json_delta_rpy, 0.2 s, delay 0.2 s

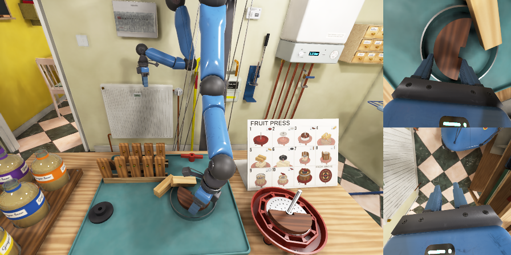R 285 -267 200, 0 0 -100, 0 100 0, 30. L 295 614 36, 18 -23 -96, -80 -59 0, 63. Base. Camera 507 968 617, -37 -76 -53, -91 41 5

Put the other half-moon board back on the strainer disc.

{"left": {"position": {"x": -18.2, "y": 17.9, "z": 24.0}, "rotation": {"roll": 0.0, "pitch": 0.3, "yaw": -15.0}, "grip": 0.57}}
